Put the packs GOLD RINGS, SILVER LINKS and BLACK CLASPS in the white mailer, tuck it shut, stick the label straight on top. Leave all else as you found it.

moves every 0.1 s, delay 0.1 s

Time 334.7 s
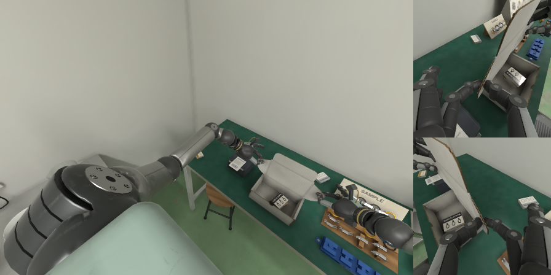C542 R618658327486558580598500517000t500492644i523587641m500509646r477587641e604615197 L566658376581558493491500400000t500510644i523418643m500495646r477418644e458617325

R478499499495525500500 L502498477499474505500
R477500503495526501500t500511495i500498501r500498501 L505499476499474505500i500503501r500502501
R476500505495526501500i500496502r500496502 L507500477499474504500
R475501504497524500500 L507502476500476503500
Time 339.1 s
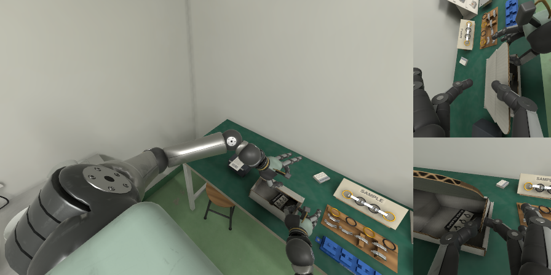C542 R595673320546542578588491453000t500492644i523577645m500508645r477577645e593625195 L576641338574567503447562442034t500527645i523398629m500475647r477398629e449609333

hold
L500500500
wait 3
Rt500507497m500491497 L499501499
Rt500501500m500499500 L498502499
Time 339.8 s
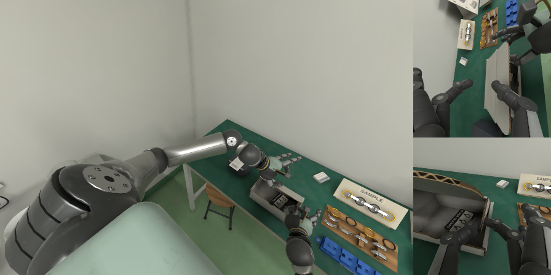C542 R595673320546542578588491453000t500492645i523577645m500508645r477577645e593625195 L576641338574567503447562442034t500527645i523398629m500475647r477398629e449609333

Rt500499500m500501500 L498502499
R499500500
R498497494t500499500
R497493486500499500500t500498500m500500499
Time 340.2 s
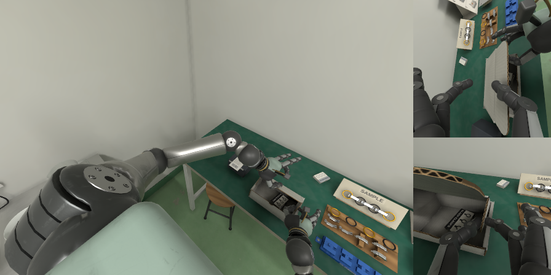C542 R595673319546543578588491454003t500491645i523577645m500511646r477577645e593625194 L576642338574567503447561442034t500527645i523398629m500475647r477398629e449609333

R497491479500497500500t500495500i500502499m500503500r500502499
R499493477499493500500t500489500i500513493m500509500r500513493e519486476
R506501484497486501500t500486500i500519489m500512501r500519489e528477476
R514510494495480502500t500486500i500518488m500513501r500518488e530472481
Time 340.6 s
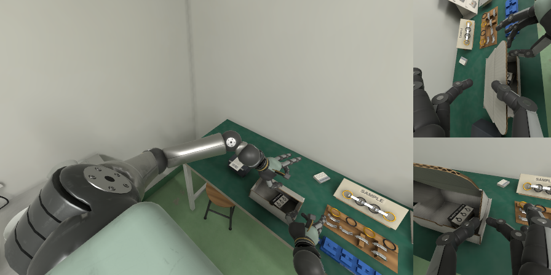C542 R594670311539544581592490462015t500484645i523585642m500517646r477585642e598622187 L576642338574567503447562441034t500527645i523398629m500475647r477398629e449609333

R517515502495482502500t500489500i500512491m500509501r500512491e522477493 Lt500500501
R516516506497486502500i500508494r500508494e514485503 L499501499
R511513508498492501500m500501500 L494506494
R507509506 L490512490
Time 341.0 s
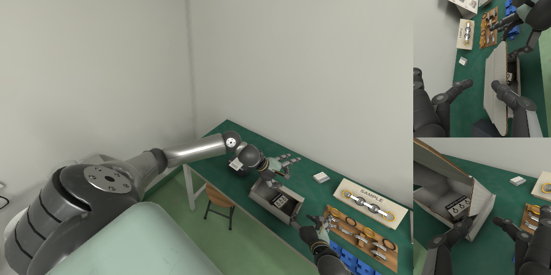C542 R600677313518549585598491485037t500472645i523601630m500527647r477601630e606613182 L575642338574567503447561441034t500526645i523398629m500475647r477398629e448609333

R502504503i500501499r500501499 L490518490t500501500
R500501500 L492521492499501500500
L497523497498500502500
L501526501497500503500t500503500
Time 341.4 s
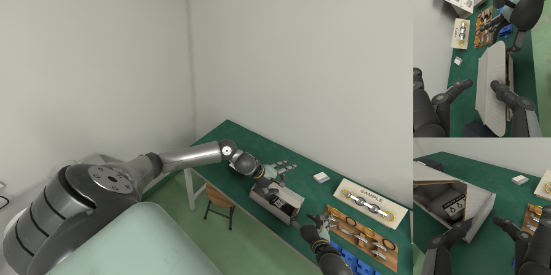C542 R601679314517550585599491486038t500471645i523602629m500527647r477602629e607613184 L573650334574567502447561441031t500524644i523398629m500475647r477398629e445612331

L504525504496500504500t500505501
L506524508494500506500t500507502
L510521513490500510500t500508502
L512518515487500513500
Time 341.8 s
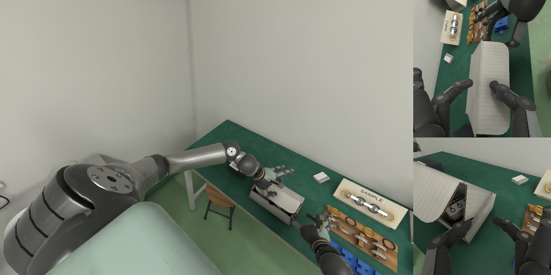C542 R601679315517550585599491486038t500471645i523603629m500527647r477603629e607613185 L575660337569573496442551436031t500523644i523398629m500475647r477398629e450613330

L512513513485500515500t500507502
L508509508486500514500
R499497497 L502509502495500505500t500502501
R498493493 L497512497505499496500t500499500
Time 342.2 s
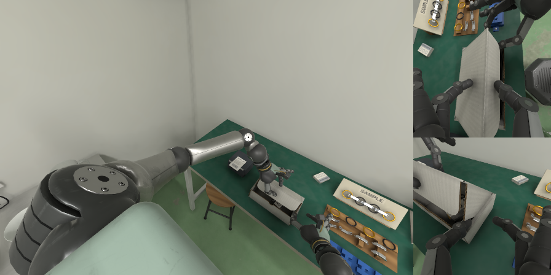C542 R601678314517550585599491486038t500471645i523603629m500527647r477603629e607613184 L578665341554582480434525429039t500532646i523398629m500475647r477398629e469608333

R501491487 L493514494511499491500t500497500e469515492
R506489482 L492515493512500489500t500495499i500501501m500507499r500500501
R509491482 L493517493512500489500t500493498i500504504m500512497r500504503
R508495485 L496515496511500490500i500506505r500506505
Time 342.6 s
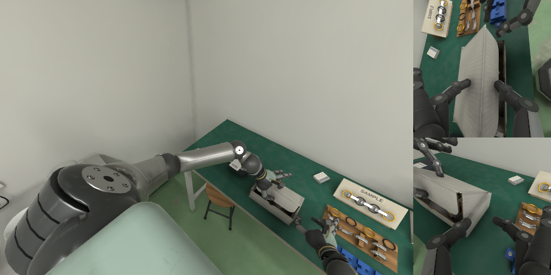C542 R603675308517550585598490485039t500471645i523603629m500527647r477603629e609610179 L576671338564576491439544434042t500532646i523398629m500472647r477397629e459613330

R505497492 L497510498r500504503
L498504499502499498500
R500500500 Li500504503r500497498
hold
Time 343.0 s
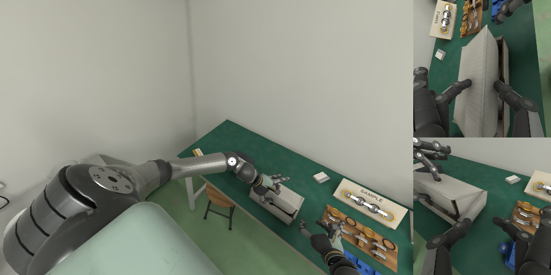C542 R605674305517550585599491486038t500471645i523603629m500527647r477603629e610608175 L575674338570572498443553437040t500531645i523404634m500473646r477406637e451616327

hold
hold
hold
R499500500
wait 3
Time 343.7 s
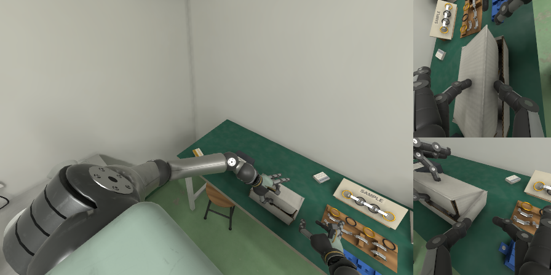C542 R605674305517550585599491486038t500471645i523603629m500527647r477603629e610608175 L575674338570572498443553437040t500531645i523407637m500473646r477404635e451616327

L498501499496500504500t500497499m500506499
L496503497492500508500t500501500m500501500r500499500
L495506496490500509500m500499500
L495509495490500509500
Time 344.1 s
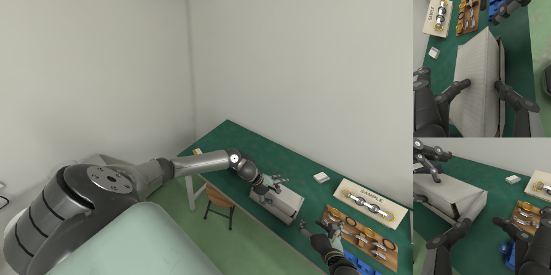C542 R605674305517550585599491486038t500471645i523603629m500527647r477603629e610608175 L575674337565576492440545434044t500532645i523407637m500471647r477404635e453616328

L496512496492500508500t500501500r500501501
L497513497494500506500m500501500r500502502
L498513498t500505500i500499500m500497500r500501501
L498510499t500506500i500495496m500495500r500496497
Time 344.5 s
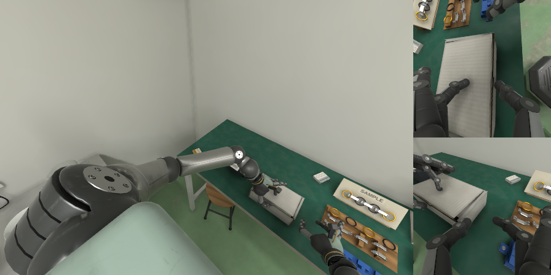C542 R605674305517550585599491486038t500471645i523603629m500527647r477603629e609608175 L573680335557580484436532430046t500533645i523407637m500469647r477404635e460615328

L498506499500500501500i500494495m500494500r500495495
Li500494495m500494500r500496496
Lt500501500i500495496r500496497
hold
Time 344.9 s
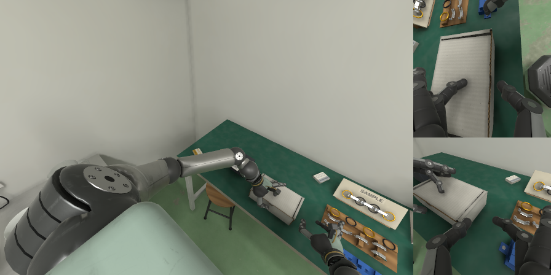C542 R605674305517550585599491486038t500471645i523603629m500527647r477603629e610608175 L573682335557581484436531430056t500537645i523400632m500464646r477404635e460615328

Li500498498
Lr500496496
L500498500t500498500m500500501r500496496
L499488501t500495500m500505501
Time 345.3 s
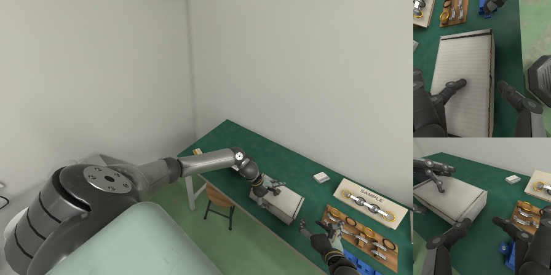C542 R605674305517550585599491486038t500471645i523603629m500527647r477603629e610608175 L573682335557581484436531430057t500537645i523398629m500463646r477401633e460615328

L496477503502499499500t500491500m500509500
L483477513507498495500t500495500m500511500
L469483523513497492500t500495500m500505500
L458489529517497490500t500498500
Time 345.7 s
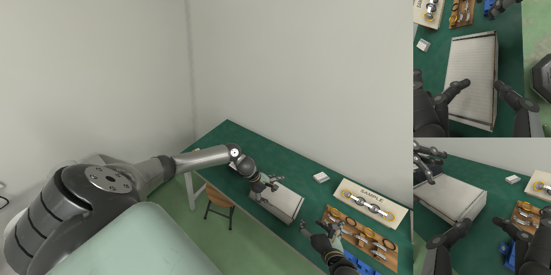C542 R604674305517550585599491486038t500471645i523603629m500527647r477603629e609608175 L568674339560579491439539431042t500531645i523397629m500472647r477401633e454614329

L455493533519496488500t500494499i500501501m500506499r500497497e434490493
L455496534519496487500t500498500i500499500m500502500r500496496
L454498535520496487500t500497499i500500501m500504499
L455503535521496488500t500499500m500499500r500498498
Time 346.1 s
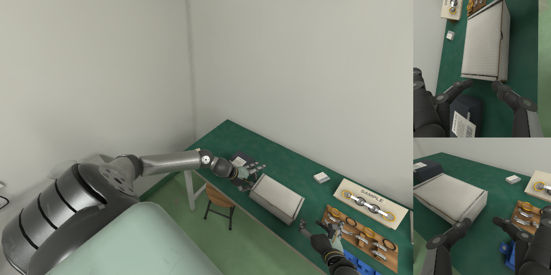C542 R605674305517550585599491486038t500471645i523603629m500527647r477603629e610608175 L550671354573566516452567443035t500528645i523397629m500475646r477402633e427610326

L457509535520495488500
L460514535519495487500i500499499r500495496
L461518533519496488500
L470516525516496491500r500494494
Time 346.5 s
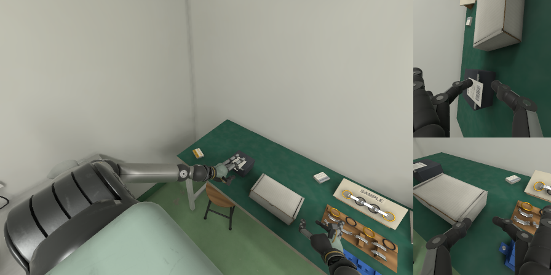C542 R605674305517550585599491486038t500471645i523603629m500527647r477603629e610608175 L532675370582545537469588464034t500527645i523398629m500475646r477402633e411607319

L479512516511497494500r500497497
L489506507r500497497
L497501502502499499500
hold
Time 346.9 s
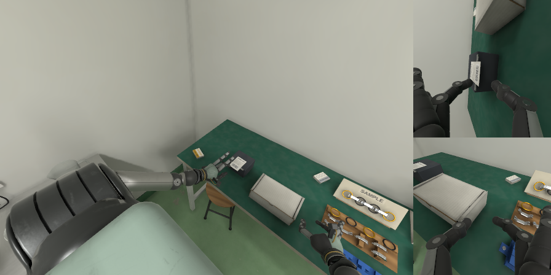C542 R605674305517550585599491486038t500471645i523603629m500527647r477603629e610608175 L524679377583533544476594475034t500527645i523397629m500475646r477400632e410611314

hold
hold
hold
L510501505t500497500m500503500r500498498
L521503510t500495500m500504500e521510507
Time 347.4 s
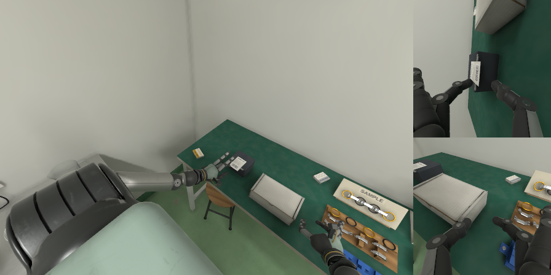C542 R605674305517550585599491486038t500471645i523603629m500527647r477603629e610608175 L524679377583533545476594475034t500527645i523397629m500475646r477400631e410611313

R500500499 L524502512m500504500
L521500510t500495500m500504500
L512499505t500495500m500504500
Lt500495500m500504500
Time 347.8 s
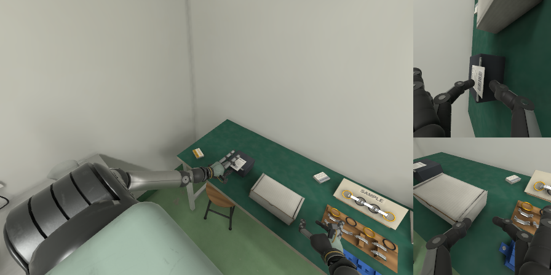C542 R605675305517550585599491486038t500471645i523603629m500527647r477603629e610608175 L533680382583533545476594475025t500522645i523397629m500479646r477400632e418615316

Lt500496500m500504500
Lt500496500m500504500
Lt500496500m500504500
Lt500496500m500504500
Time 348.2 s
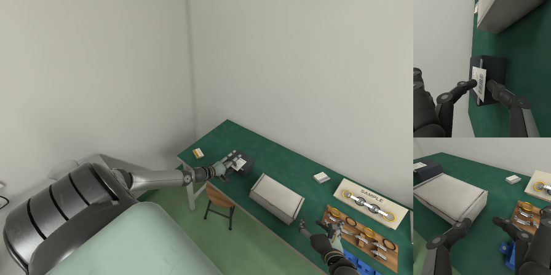C542 R605674305517550585599491486038t500471645i523603629m500527647r477603629e610608175 L534680382583533545476594475016t500517645i523397629m500484646r477400632e419615316

Lt500496500m500504500
Lt500496500m500504500
Lt500496500m500504500
Lt500496500m500504500
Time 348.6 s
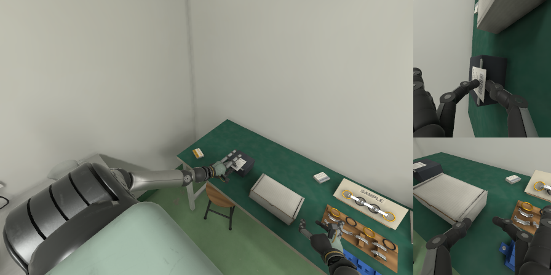C542 R605674305517550585599491486038t500471645i523603629m500527647r477603629e610608175 L534680382583533545476594475007t500513645i523397629m500488646r477400632e419615316

Lt500496500m500504500
Lt500496500m500505500
R500498499500499500500 L500498499t500499500m500501500
R501493501500491500500 L500491499t500497498i500502502m500507497r500498498
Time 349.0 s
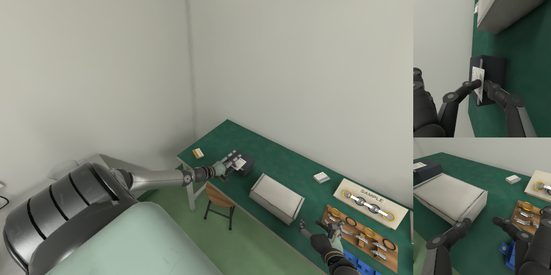C542 R605674305517550585599491486038t500471645i523603629m500527647r477603629e610608175 L534680382583533545476594475000t500509645i523397629m500491647r477400632e419615316

R502488504499484499500 L500484499t500493496i500506505m500512493r500501501
R503490514499482499500e514484515 L499478499t500490495m500515493r500505504
R502496527499483500500e510491530 L500473498499500501500i500506505m500513494r500506505
R502500541499484500500e504497545 L504468495497500503500t500491496i500506505m500514494r500506505
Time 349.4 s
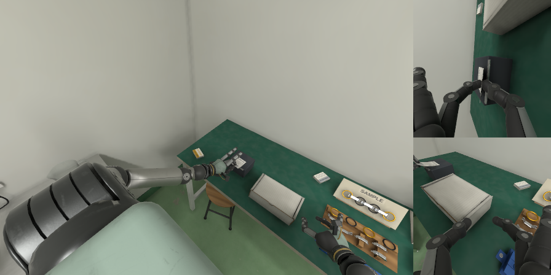C542 R605671309502551586599489504038t500471645i523603629m500527647r477603629e614603177 L534674382583533545476594475000t500508644i523402633m500494646r477403634e416613317

R503501549499483499500e500497556 L511466490496500504500i500507505m500513494r500506504
R504502549499483499500e497495561 L525478478496500503500i500507505
R504502546499485499500e493493563 L538491467497500503500i500506504
R503501536499488499500 L545498460497500503500i500506504
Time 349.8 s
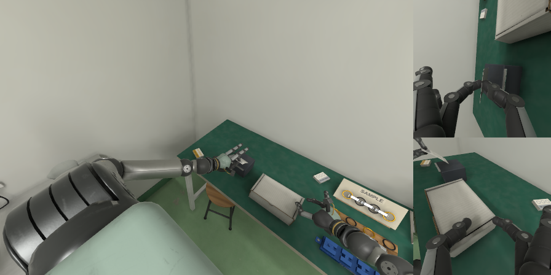C542 R606672328480552583595489530038t500471645i523603629m500527647r477603629e615602199 L540662377581539543472591470000t500507644i523409639m500494646r477413641e414608320

R502500523499492499500 L546499459497499503500r500497498
R501499510 L546499457497499503500e537525492
R500498502500499500500 L548499456497500503500e541524492
L547499457498500503500e544522490
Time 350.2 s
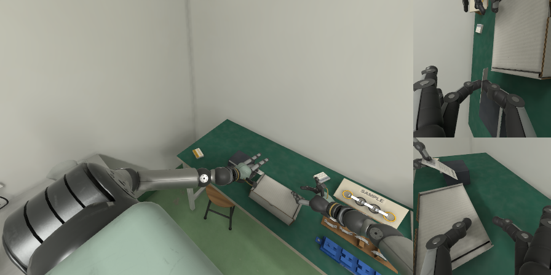C542 R607673340470553579590488542038t500471645i523603629m500527647r477603629e611599216 L559663360579545542468588465000t500507644i523415642m500494646r477415643e427618317

L545500460497500503500e544520488
L535500470e536514490
L524500479499499501500e526509493
L511500488499500501500
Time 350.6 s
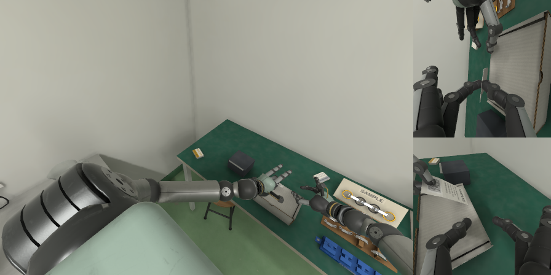C542 R607673340470553579590488542038t500471645i523603629m500527647r477603629e611599217 L578663344577550541465585462000t500507644i523415642m500494646r477415642e444627313

hold
L498499499500500500500
hold
hold
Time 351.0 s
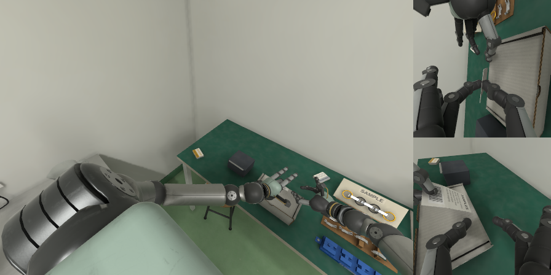C542 R607673340470553579590488542038t500471645i523603629m500527647r477603629e611599216 L581663341576551540464585461000t500507644i523415642m500494646r477415642e447628312

R500499499 L499506499499500500500
L498512498498500501500
L496513496496500504500
R498499501 L496512496494500506500
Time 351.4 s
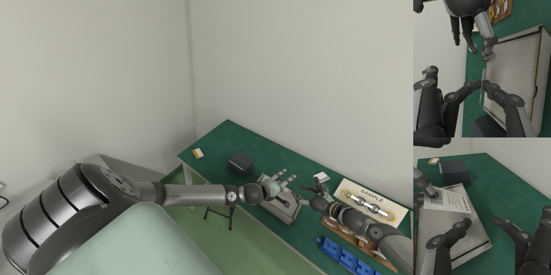C542 R607673340470553579590488542038t500471645i523603629m500527647r477603629e611599217 L581666340576552540464584459000t500507644i523415642m500494646r477415642e447628311

R491501509 L497513496492500508500
R484504517 L497513497490500509500
R481506520 L497512498489500509500
R483508518 L497510499490500509500
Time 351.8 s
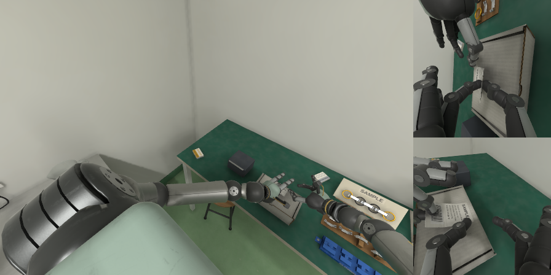C542 R604674345469553579590489542038t500471645i523603629m500527647r477603629e608600221 L580673339569565533455574450000t500507644i523415642m500494646r477414642e450629311

R487509511 L498505498494500506500
R492510504 L499501498
R497505500
R499504498
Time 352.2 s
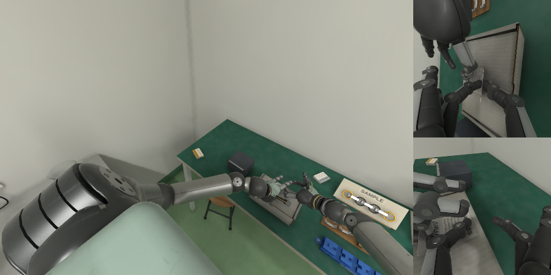C542 R598678350469552579590489542037t500472645i523603629m500527647r477603629e602602227 L579676338563573526449564443000t500507644i523415642m500494646r477414642e454629309

hold
hold
R499503497t500498501 Lt500495498m500506497r500498499
R498503496 Lt500501500m500501500r500499500
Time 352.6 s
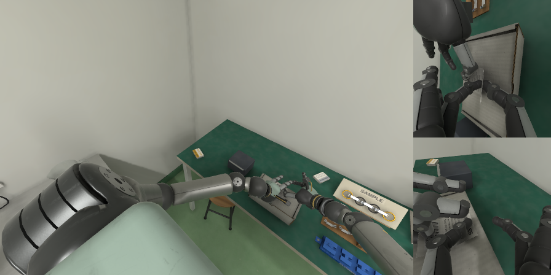C542 R598678351469552580590489542037t500473644i523603629m500527647r477603629e602602228 L579676339563573526449565443000t500507644i523415642m500494646r477414642e455629310

R497503495 L500498500m500499500
R496503493t500496501 Lt500501500
R495503492 Lt500501500m500499500
R495503492t500494501 L500498499t500502500i500499499m500498500r500498499
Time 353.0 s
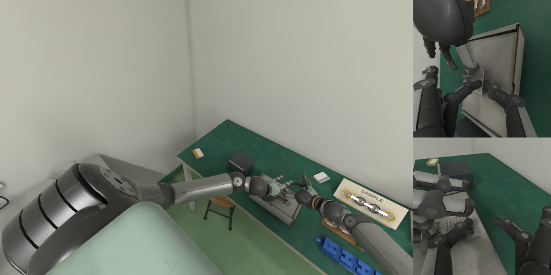C542 R598678350470552580590489542035t500474644i523603629m500527647r477603629e603603226 L579676338563573526449564443000t500509644i523415642m500493646r477415643e455629310

R495503493 L500498500t500506500i500498499m500495500r500497498
R495503493t500494501 L500498500t500509500i500490493m500493500r500490493
R496503493t500494501 L500498500t500510500i500487491m500493500r500489492
R496502494t500493501 L500498500t500509500r500489492
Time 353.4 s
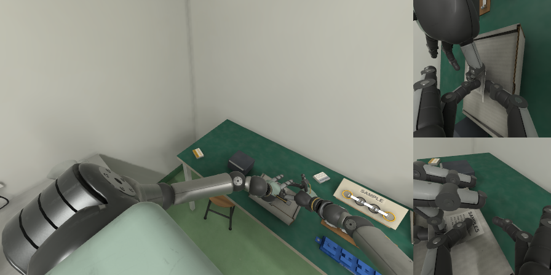C542 R596678348470552580590489542036t500473644i523603629m500527647r477603629e604603224 L579675339563573526449564443007t500513644i523411640m500489646r477411640e455629310

R496502494 L500498500i500492493r500492494
L500498500t500504501i500496497m500499501r500494495
Li500496497
Rt500494502 L499499498t500500501
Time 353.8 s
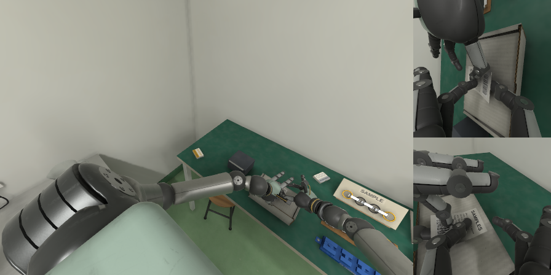C542 R595678347470552580590489542038t500472644i523603629m500527647r477603629e604604222 L580675339563573526449564443020t500521644i523403634m500484646r477400632e455629310

L498499498t500499500i500496496r500499499
R498503497 L498500498t500498500i500497497r500499499
R498503497 L498500498t500497500
L497499497t500497500
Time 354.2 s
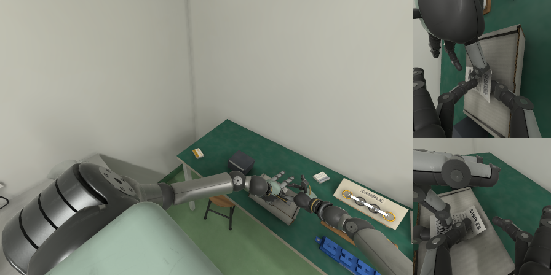C542 R595678347470552580590489542039t500471645i523603629m500527647r477603629e605604222 L579675339563573526449565443020t500522645i523399630m500484647r477399630e455629310

Rt500496501 L497499497t500497500r500498498
L497499496
L497499496t500498500
Rt500497500 L496499497
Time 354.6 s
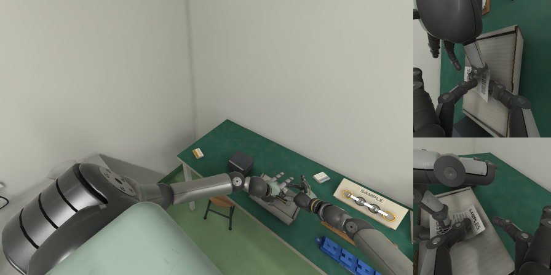C542 R595678347469552580590489542040t500470646i523603629m500527647r477603629e605604222 L579675338563573526449565443017t500518645i523398629m500484647r477399631e454629309

L496499496
Rt500498500 L497499495
Rt500499500 Lt500500499
L498500499
